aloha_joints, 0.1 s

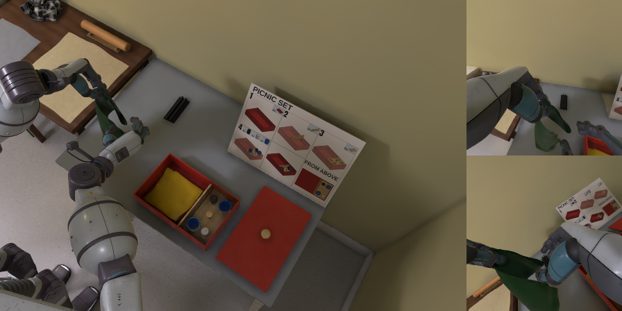R joints 56 72 -74 133 -7 -51 156, 607 -208 281, 56 67 -49, 77 -64 0, 44, tips 21 26 153, 30 90 155, 6 90 155. L joints 47 -1 -40 116 -7 -112 77, 639 -117 353, 23 -37 -90, -85 -53 0, 0, tips 21 -45 153, 30 -60 154, 6 -57 153. Torso joints 554. Base. Camera 281 -810 1287, 38 23 -90, 54 -84 1
[0.826, -0.015, -0.696, 2.026, -0.117, -1.956, 1.345, 0.00, 0.021, -0.045, 0.153, 0.030, -0.060, 0.154, 0.006, -0.057, 0.153, 0.979, 1.254, -1.297, 2.315, -0.120, -0.889, 2.725, 0.37, 0.021, 0.026, 0.153, 0.030, 0.090, 0.155, 0.006, 0.090, 0.155, 0.554, 0.000, 0.000, 0.000]

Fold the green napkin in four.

[0.826, -0.015, -0.695, 2.026, -0.116, -1.956, 1.344, 0.00, 0.025, -0.072, 0.142, 0.029, -0.041, 0.145, 0.007, -0.050, 0.149, 0.968, 1.174, -1.295, 2.267, -0.142, -0.920, 2.715, 0.37, 0.022, 0.026, 0.153, 0.030, 0.091, 0.155, 0.006, 0.090, 0.155, 0.554, 0.000, 0.000, 0.000]
